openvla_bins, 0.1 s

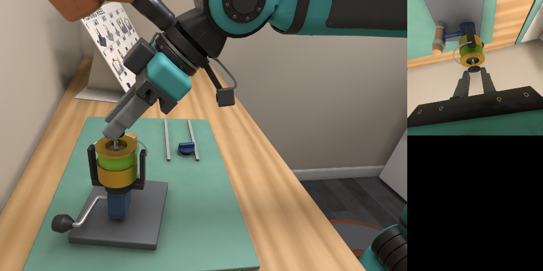R -122 -16 375, -70 67 25, 21 53 -82, 26. Base. Camera 408, 11 -85 -52

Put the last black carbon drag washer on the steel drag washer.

128 130 129 128 128 128 55 128 128 128
